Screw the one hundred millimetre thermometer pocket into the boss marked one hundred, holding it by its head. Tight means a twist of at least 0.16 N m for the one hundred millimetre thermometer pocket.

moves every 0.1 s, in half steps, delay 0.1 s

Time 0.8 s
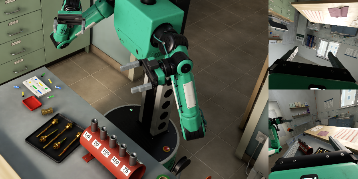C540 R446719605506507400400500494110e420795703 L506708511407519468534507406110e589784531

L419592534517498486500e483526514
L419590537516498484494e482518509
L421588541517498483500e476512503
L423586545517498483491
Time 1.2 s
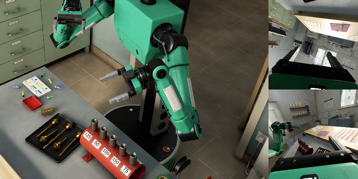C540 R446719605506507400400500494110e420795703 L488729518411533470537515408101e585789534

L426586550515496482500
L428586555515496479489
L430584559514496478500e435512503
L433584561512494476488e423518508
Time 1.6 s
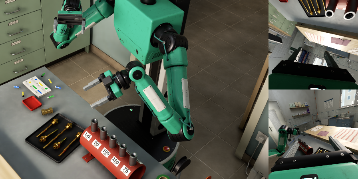C540 R446719605506507400400500494110e420795703 L471748528418549472542520412081e577792534

L436584567511492475500e417520514
L439582569511492475488
L442582572508490475500e428500508
L445584571506488474488e440470484
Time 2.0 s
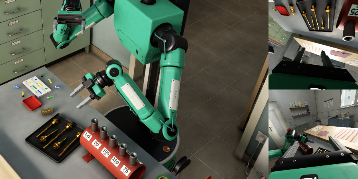C540 R446719605506507400400500494110e420795703 L456767542430566472551519416057e560796537

L450584573506484474500e440452475
L452586569506482474493e430448481
L458586566505480475500e422454490
L461582559504478477500e419462500
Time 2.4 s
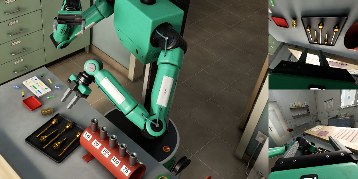C540 R446719605506507400400500494110e420795703 L445787557449579467565510424038e546787533

L469574547503476481500e425466508
L475564533501476483500e437470510
L482550521502482488500e452474507
L487538510502488494500e472476500
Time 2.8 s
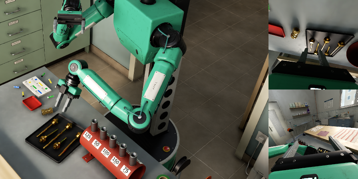C540 R445719605506506400400500494110e420795703 L438802566467586460578501437038e530780534

L493522502e487484497
L497508503
hold
L502498501
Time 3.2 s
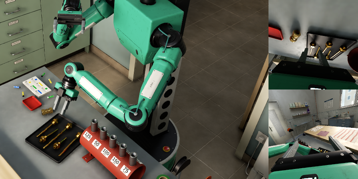C540 R446719605506506400400500494110e420795703 L436807567470586460580500440038e526776533

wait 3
L503496503
hold
hold
L500500500
L498510496e498488496
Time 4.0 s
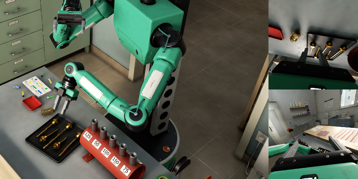C540 R446719605506506400400500494110e420795703 L436807567470586460580500440038e526777533

L495522493e498478490
L492532488500502500500e502488494
L490536484
L489536485
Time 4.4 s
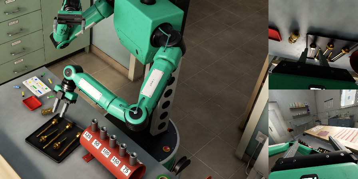C540 R446719605506506400400500494110e420795703 L435811565470586460580500440038e526774532

L489534485
L492528488
L495520491
R503498503 L495514493
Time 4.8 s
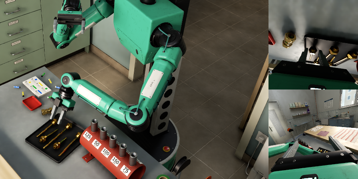C540 R445719605506507400400500494110e420795703 L432819562470587460580500440038e527776533

L497510497
L500504500
hold
hold
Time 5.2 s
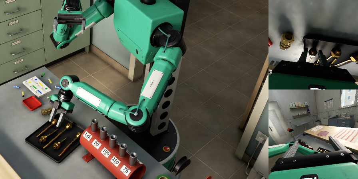C540 R446719605506506400400500494110e420795703 L431822561469586460580500440038e527777533

L501500498500500500462
hold
hold
L502500501
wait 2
L502486501
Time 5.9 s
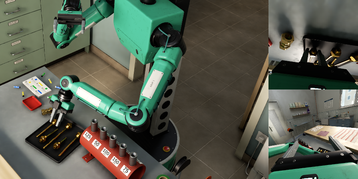C540 R446719605506507400400500494110e420795703 L431822560469586460580500440030e527777533

L503466500
L505438497502498501500
L509418495503494505500
L516404490508484515500
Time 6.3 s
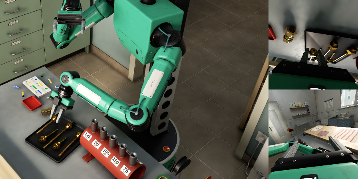C540 R445719605506506400400500494110e420795703 L432813560469587461580501440030e527774532

L524396484513474522500
L532394477519468527500
L537398474522464529500
L543406471525462529500e546484476
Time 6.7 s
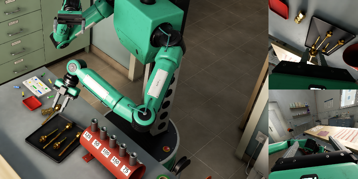C540 R446719605506506400400500494110e420795703 L438790556462585464588522459030e533770527

L544412469527462530500
L547418466528462532500
L549424463530462530500
L552428460532462530500
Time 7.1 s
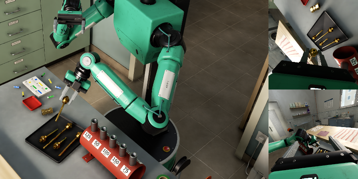C540 R446719605506506400400500494110e420795703 L448772548452582469587549493030e544767523

L553436461535462530500
L556440461535462530500
L558444459538462529500
L557450457541462529500
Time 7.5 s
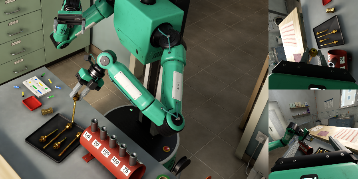C540 R446719605506507400400500494110e420795703 L460758539442577475570563532030e560767520

L559454455542462528500
L560460456543464526500e591492503
L561464455545466524500
L563470453546466523500
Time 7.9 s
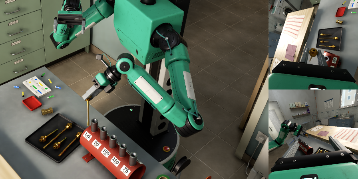C540 R446719605506507400400500494110e420795703 L473749529432571482542558570030e580766520

L561474455548468524500
L563482453549468523500e575518532
L563488453549470520500e547548537
L557496457547474519500
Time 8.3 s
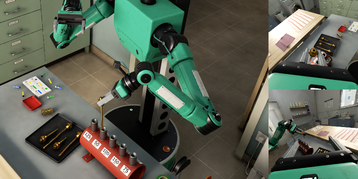C540 R446718605506507400400500494110e420795703 L487745518424564489513532594030e600766526

L550502459542476515500
L544508466535480511500
L537512474525486508500
L525514482512494505500
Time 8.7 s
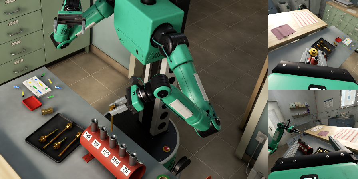C540 R446719605506507400400500494110e420795703 L498746510418557494495503600030e604779534

L516512490504498501500
L508506496
hold
hold
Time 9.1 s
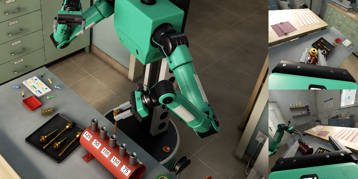C540 R446719605506507400400500494110e420795703 L501748507418556495493499600030e604784537

hold
hold
L500496506
hold
L499496504
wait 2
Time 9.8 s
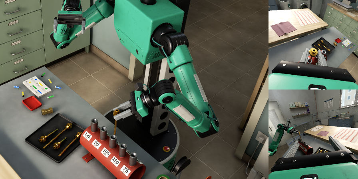C540 R446719605506507400400500494110e420795703 L501748508418556495493499600030e604784537

hold
L497500503
L495504503
L497512503
L500520503
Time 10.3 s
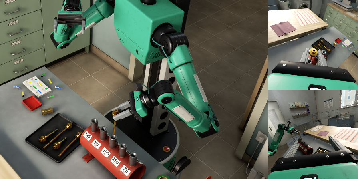C540 R446719605506507400400500494110e420795703 L500749508418556495493499600030e604784537

L502532504
L502544504
L500552503
L500556503
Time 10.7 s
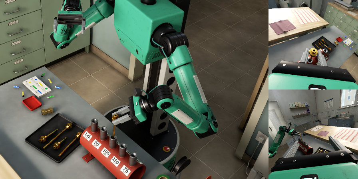C540 R446719605506507400400500494110e420795703 L500756508418556495493499600030e604790541

L500556503
L502552504
L502544501
L502534501
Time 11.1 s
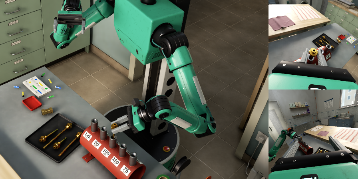C540 R446719605506507400400500494110e420795703 L500769508417556495493499600030e606797549

L500524503
L500514503
L502504504
L502500504
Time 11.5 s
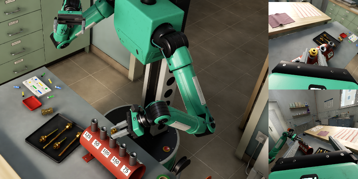C540 R446719605506507400400500494110e420795703 L500775508417556495493499600030e606800552

hold
hold
L500502503
L502506501
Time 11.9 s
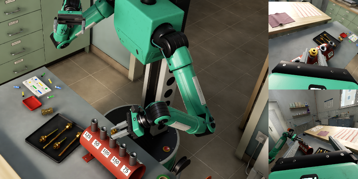C540 R446719605506507400400500494110e420795703 L500776508418556495493499600030e606800552

L502506501
L502506504
L502504504
L500504503
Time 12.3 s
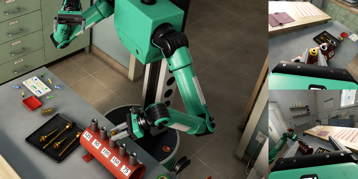C540 R446719605506507400400500494110e420795703 L500777508417556495493499600030e607801554

hold
hold
hold
L500500503498500499514
L500494503500500497500
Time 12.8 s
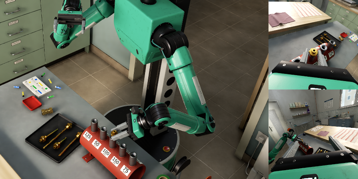C540 R446719605506507400400500494110e420795703 L500777508417556495493499600030e607801554

L500492503500502487500
L502492504501504474500
L502494504500508463500
L502496504500514456500
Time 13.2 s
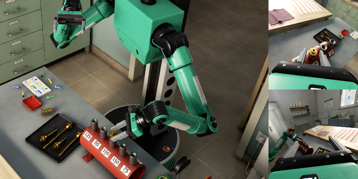C540 R446719605506507400400500494110e420795703 L500777508423564496494499600044e607796548

L503496503499520455500
L503496503496522455500
L503496503495524456500e464414441
L504496501493526458500
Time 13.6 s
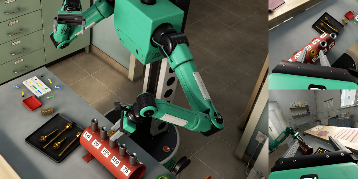C540 R446719605506507400400500494110e420795703 L500777508449586504508500600044e606773532

L504496501492528460500
L503496503489528460500e439464467
L502496504488526464500e448462472
L502496504489524470500e454462477
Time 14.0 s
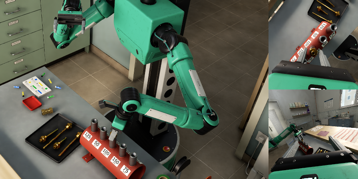C540 R446719605506507400400500494110e420795703 L501777508480598506529500596044e594762523

L502496504491520477500e466472485
L500496503492514485500e475478489
L500498503495506493500
hold
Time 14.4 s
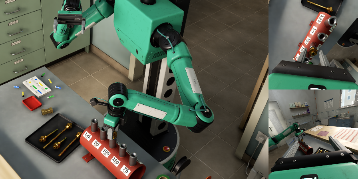C540 R446719605506507400400500494110e420795703 L501776508499600501543500590044e588755519

L500498503500500500500
L500498503
hold
L500502503e501494498
L502504504500500500478e504490498
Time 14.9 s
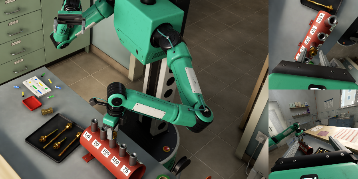C540 R446719605506507400400500494110e420795703 L501777508500600500543500590044e587755519

hold
hold
hold
L500498503500508500500
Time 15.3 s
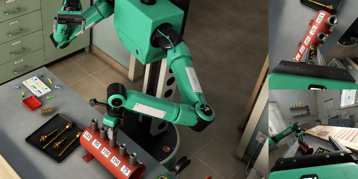C540 R446719605506507400400500494110e420795703 L501777508500600500543500590027e588754518

L500498503500544500493e507470495
L500498503498582499504e512460495
L502498501498600499500
L502498501500604500500
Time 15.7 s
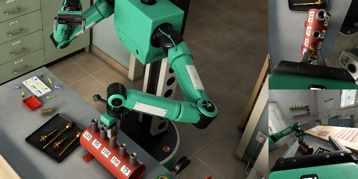C540 R446718605506507400400500494110e420795703 L501777508500600500577500564027e590749518

L502498501500602500500
L502498501497602500500
L500498500497602500500
L499500502498604499500
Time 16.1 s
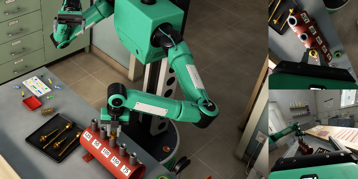C540 R446719605506507400400500494110e420795703 L501777508500600500600500491027e590748518

L499500502498604499500
L499498502499602502500
L499498502499602502500
L499498502500604500500
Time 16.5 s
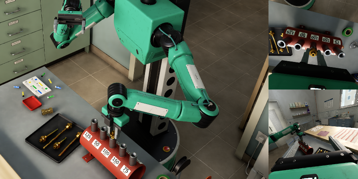C540 R446719605506507400400500494110e420795703 L501777508500600500564500423027e591747518

L497498503500604500500
L497498503499602502500
L497498503499602502500
L496498505499604502500
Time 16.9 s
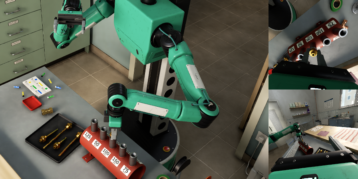C540 R446719605506507400400500494110e420795703 L501777507500600500491500400027e591747518

L496498505499604502500
L496498505499604502500
L498498506500604500500
L498498506500602500500
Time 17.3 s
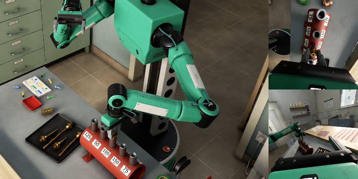C540 R446719605506507400400500494110e420795703 L501777507500600500423500436027e591747518

L498498506499604502500
L498498506500604500500e498496499
L499498507500604500500
L499498507500604500500
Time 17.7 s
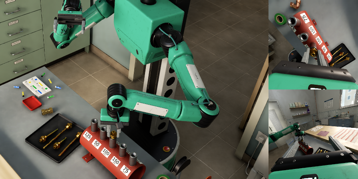C540 R446719605506507400400500494110e420795703 L501778507500600500400500509027e591746518

L499498507500604500500
L499498507500604500500
L500498506498604499500
L500498506498596499500
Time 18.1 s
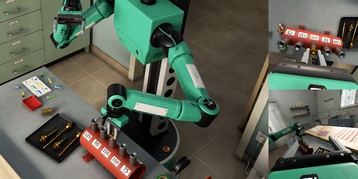C540 R446719605506507400400500494110e420795703 L501778507500600500436500577027e591746518

L500498506500560500500
hold
L502498504500504500500
hold
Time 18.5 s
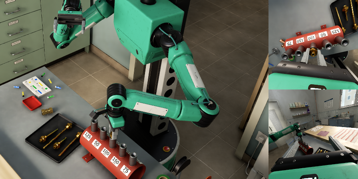C540 R446719605506507400400500494110e420795703 L501778507500600500468500595027e591746518

hold
L502498504500498500513
hold
hold
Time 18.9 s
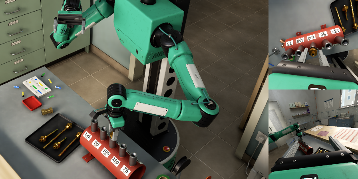C540 R446719605506507400400500494110e420795703 L501778507500600501469500595040e591746518

hold
L500498503500492500500
L500498503500456500500
L500498503500416500500
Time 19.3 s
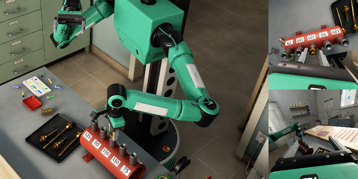C540 R446719605506507400400500494110e420795703 L501778507500600501462499592040e591746518

L502498504500398500500
L502498504500394500500
L500498503500394500500
L500496503500396500500e498498499
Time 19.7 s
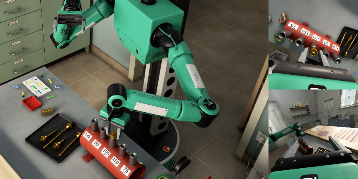C540 R446719605506507400400500494110e420795703 L501778508500600500408500540040e591746518

L500496503500396500500
L500496503499394502500
L500498503499394502500
L500498503500394500500
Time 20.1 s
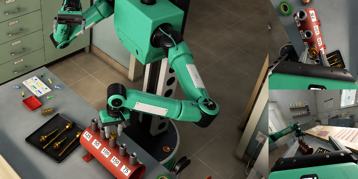C540 R446719605506507400400500494110e420795703 L501778508500600500408500462040e591746518

L500498503502394501500
L500498503502394501500
L503498503500394500500
L500496503500396500500
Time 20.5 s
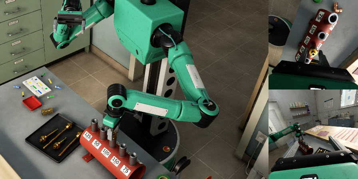C540 R446719605506507400400500494110e420795703 L501778508500600501464501407040e591747518

L500496503500396500500
L500498503500394500500
L502498504500394500500
L502498504500394500500
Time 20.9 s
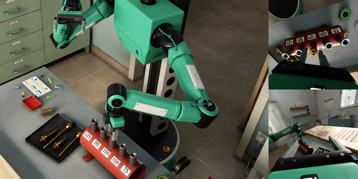C540 R446719605506507400400500494110e420795703 L501778508500600500542500409040e590748518

L502498501500396500500e496498499
L500498503500396500500
L500496503500394500500
L500498503500394500500
